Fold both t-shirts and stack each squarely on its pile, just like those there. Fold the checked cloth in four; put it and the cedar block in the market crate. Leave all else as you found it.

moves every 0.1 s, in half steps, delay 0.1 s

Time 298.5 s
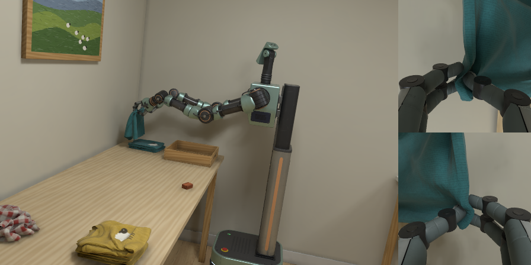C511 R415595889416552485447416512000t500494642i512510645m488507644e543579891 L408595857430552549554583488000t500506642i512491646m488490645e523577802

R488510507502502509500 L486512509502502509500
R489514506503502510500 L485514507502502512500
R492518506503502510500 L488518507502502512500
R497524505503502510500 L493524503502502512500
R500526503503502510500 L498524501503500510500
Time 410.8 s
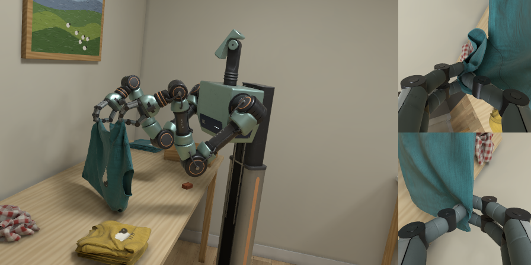C511 R397577657454572448443431456000t500494642i512509645m488508645e467600702 L435561597418556490551580530000t500505643i512493645m488493645e506602621

R503446503492502512500 L504436502490500513500
R504446502492502512500 L504436502491500515500
R501446502493504511500 L503438500493500513500
R501448502493504511500 L503438503492500512500
R503450503492504509500 L503442503490500510500
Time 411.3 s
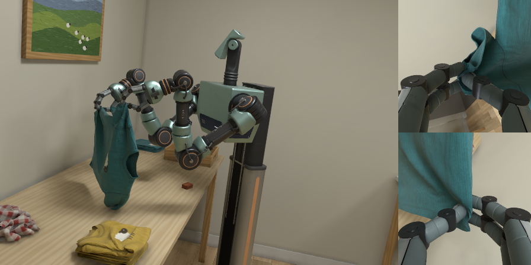C511 R397562657445562444450422463000t500494642i512509645m488508645e464596699 L435544597411544486540589523000t500505643i512493645m488493645e498594620

R504454505492504509500 L504446505493500511500
R503458503494502508500 L503450503495500509500
R503462503496502508500 L504456502495500509500
R503468503496502508500 L504462502494500508500
R503470503495502507500 L503466503495500507500
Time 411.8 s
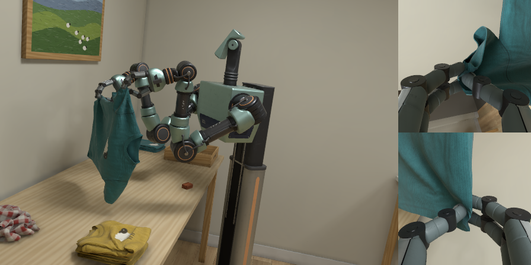C511 R397551658439555443455417468000t500494642i512509645m488508645e462592697 L435531597408536483533593518000t500505643i512493645m488493645e494587619

R503474503497502505500 L503470503497500505500
R503478503498502504500 L503474503497500505500
R503484503 L503480503
R501486502498500501500 L503484503498500504500
R501492502498500501500
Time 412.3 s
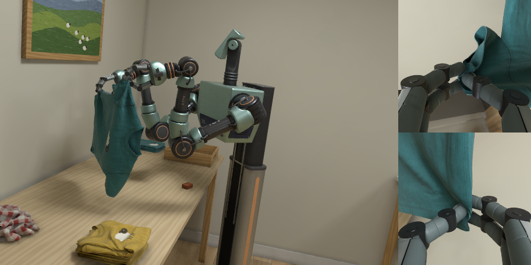C511 R397546658436551442458414471000t500494642i512509645m488508645e460590696 L435525597407532482529594515000t500505643i512493645m488493645e492584619

hold
hold
hold
hold
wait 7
B497498501
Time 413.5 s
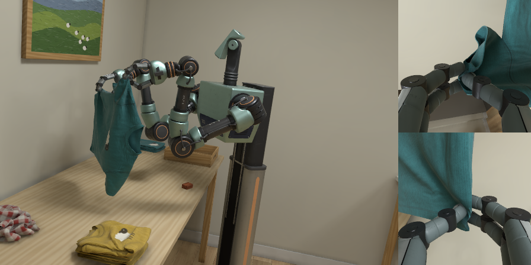C511 R397545658436551442458414471000t500494642i512509645m488508645e461590696 L435524597406530482528595515000t500505643i512493645m488493645e492584619

B491493504
B483486508
B476479511
B469473514
B463468517
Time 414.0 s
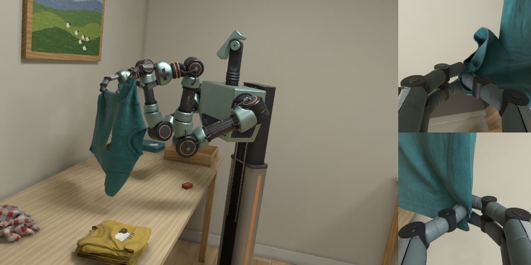C511 R404545664438551440459414470000t500494642i512509645m488508645e466590704 L444524605407530480527595516000t500505643i512493645m488493645e499584629

B457463519
L501498502 B453460521
B449457523
B447455524
B444452525
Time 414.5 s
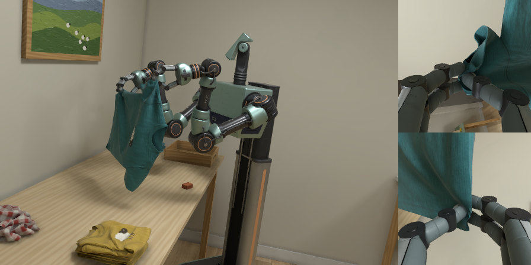C511 R419545683443551436461414467000t500494642i512509645m488508645e478590727 L463524626409530472526595518000t500505643i512493645m488493645e517584654

B444451526
B447453525
B449455524
B451458522
B454461521
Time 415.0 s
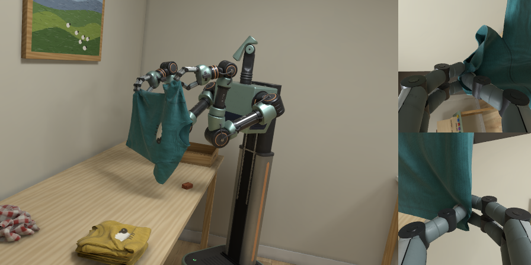C511 R434545705449551431464414463000t500494642i512509645m488508645e489590755 L483524653412530464525595520000t500505643i512493645m488493645e535584685

B460466518
B465470516
B473477512
B480483509
B487489506
